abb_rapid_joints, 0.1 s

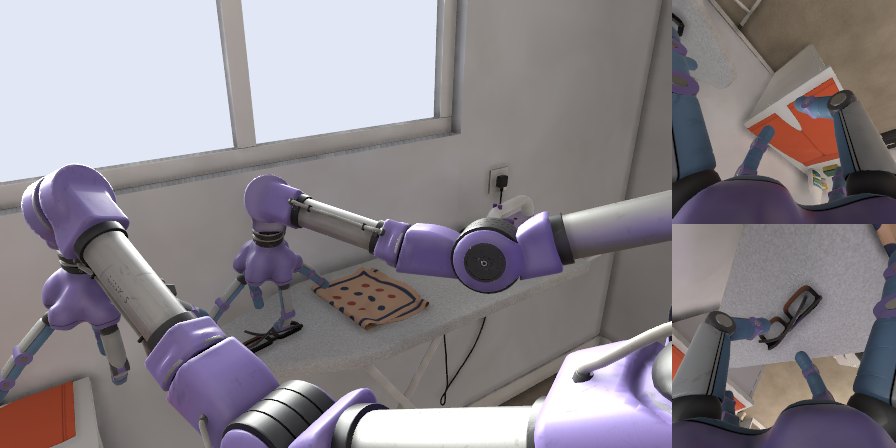R joints 60 -20 40 23 -113 -117, 788 -30 957, 17 -3 -98, -97 18 -17, 60, tips 0 -40 179, 146 0 158, 0 40 179, -146 0 157. L joints 55 6 67 68 -148 47, 760 299 1048, 16 -5 -99, -96 21 -16, 49, tips 0 34 179, 146 0 158, 0 -35 179, -146 0 157. Camera 91 510 1491, 63 -69 -36, -75 -66 -4
T_ROB_R: MoveAbsJ [60.4,-19.7,39.8,23.0,-113.0,-117.3], vmax, fine, tool0;
T_ROB_R: g_MoveTo 59.8;
T_ROB_R: Set_thumb [0.0,-39.7,178.7];
T_ROB_R: Set_index [145.7,-0.1,157.7];
T_ROB_R: Set_middle [-0.3,39.7,179.0];
T_ROB_R: Set_ring [-145.6,-0.1,157.4];
T_ROB_L: MoveAbsJ [54.9,5.7,66.8,67.9,-148.3,47.3], vmax, fine, tool0;
T_ROB_L: g_MoveTo 49.5;
T_ROB_L: Set_thumb [0.0,34.4,179.1];
T_ROB_L: Set_index [145.9,0.0,157.7];
T_ROB_L: Set_middle [0.0,-34.6,179.0];
T_ROB_L: Set_ring [-145.6,0.0,157.5];

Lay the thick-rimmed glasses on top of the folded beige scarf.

T_ROB_R: MoveAbsJ [59.6,-19.4,37.3,20.9,-108.3,-121.5], vmax, fine, tool0;
T_ROB_R: g_MoveTo 60.2;
T_ROB_R: Set_thumb [0.0,-39.9,178.7];
T_ROB_R: Set_index [144.9,-0.2,157.6];
T_ROB_R: Set_middle [-0.3,40.0,179.1];
T_ROB_R: Set_ring [-145.6,0.0,157.3];
T_ROB_L: MoveAbsJ [54.9,5.6,66.8,67.9,-148.3,47.3], vmax, fine, tool0;
T_ROB_L: g_MoveTo 50.1;
T_ROB_L: Set_thumb [0.0,33.8,179.2];
T_ROB_L: Set_index [146.0,0.0,157.9];
T_ROB_L: Set_middle [0.0,-34.7,178.9];
T_ROB_L: Set_ring [-145.4,0.0,157.9];
